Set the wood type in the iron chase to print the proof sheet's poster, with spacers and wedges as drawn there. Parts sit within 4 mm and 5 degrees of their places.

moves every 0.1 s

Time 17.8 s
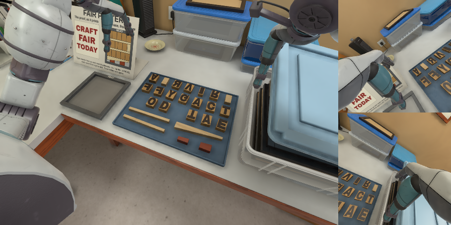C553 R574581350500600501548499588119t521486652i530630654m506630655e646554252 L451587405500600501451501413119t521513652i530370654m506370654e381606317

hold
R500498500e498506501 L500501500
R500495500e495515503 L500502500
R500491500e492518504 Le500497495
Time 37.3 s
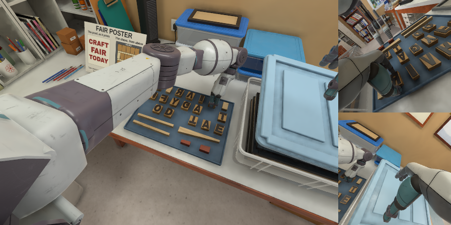C553 R608572332500600501548499588119t521486652i530630654m506630655e659565224 L563668393499600500540500592028t521477653i522410655m509445589e495581352

L500494500t501487498i502512498m500500496
L500483500m500500496
L495474501500496500500m500500496e480486512
L485471502500489500500m500500496e465486517
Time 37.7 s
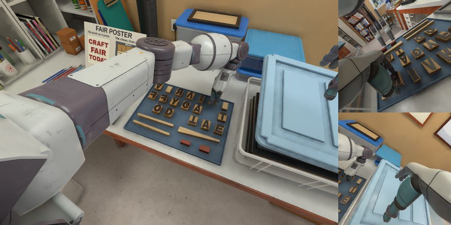C553 R608572332500600501548499588119t521486652i530630654m506630655e659565224 L561660393499600501536499593028t522476653i522410655m509445584e491578355

L469477505500480500500e445492519
L454487507499470499500i501512498m500500496e425500518
L444498508498463499500e411506513
L440500508498460499500e405507506
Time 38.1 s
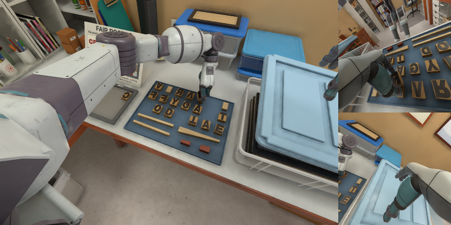C553 R608572332500600501548499588119t521486652i530630654m506630655e659565224 L542655395499600501492499600028t522476653i522410655m509445580e462576362

L440499508499459499500m500499498e404504499
L440498507499459499500e405500491
L440500507499459499500e408498484
L440499508499459499500e411494478
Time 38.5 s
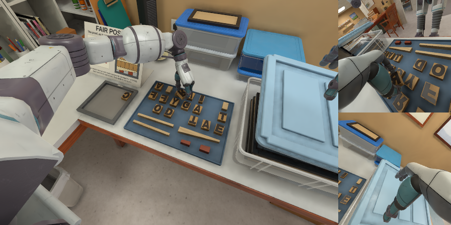C553 R608572332500600501548499588119t521486652i530630654m506630655e659565224 L517655398499600501437499577028t522476653i522410655m509444578e422576358

L439500508499459498500e415490473
L439500508499459498500e419486468
L439499508500459499500e425482464
L440499507500459499500e432479462
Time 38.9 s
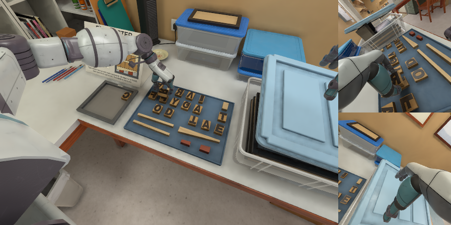C553 R608572332500600501548499588119t521486652i530630654m506630655e659565224 L491655401499600500404499528028t522476653i522410655m509444578e389571345

L440499507500459499500e437474460
L440500507500459499500
L441500507501460499500
L444499507501462499500
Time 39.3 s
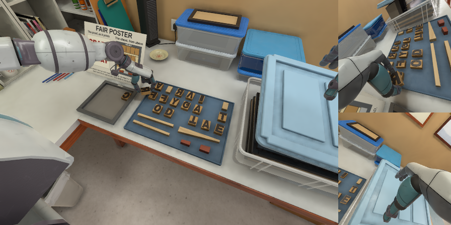C553 R608572332500600501548499588119t521486652i530630654m506630655e659565224 L466654403500600500405500469028t522476653i522410655m509444578e366560329

L448500507501464499500
L452500506501467500500
L456500505501470500500
L457500506501471500500
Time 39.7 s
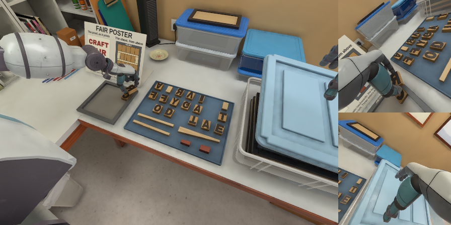C553 R608572332500600501548499588119t521486652i530630654m506630655e659565224 L447654405501600500429501429028t522476653i522410655m509444578e355552317

L456501506501470501500
L458502506501471501500
L468508505501478500500
L480514502500486500500
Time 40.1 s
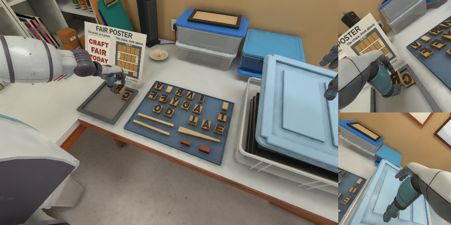C553 R608572332500600501548499588119t521486652i530630654m506630655e659565224 L432656407502600501459502409028t522476653i522410655m509444578e350548310

L490512501500493501500
hold
hold
L500500500
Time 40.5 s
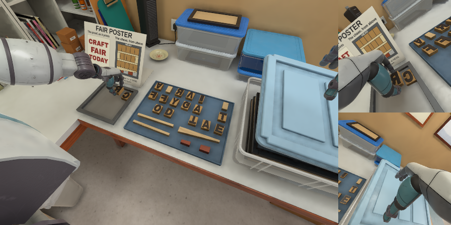C553 R608572332500600501548499588119t521486652i530630654m506630655e659565224 L430658407501600501463501407028t522476653i522410655m509444578e350548310

hold
hold
hold
L499501500
hold
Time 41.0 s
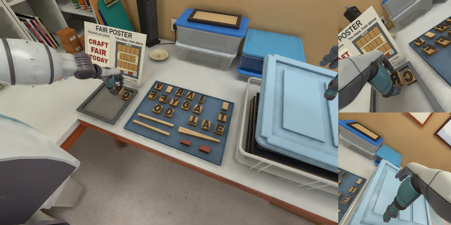C553 R608572332500600501548499588119t521486652i530630654m506630655e659565224 L430658407500600501463501407028t522476653i522410655m509444578e350548310

hold
hold
L500508502
L501516503500500499500
L502518502
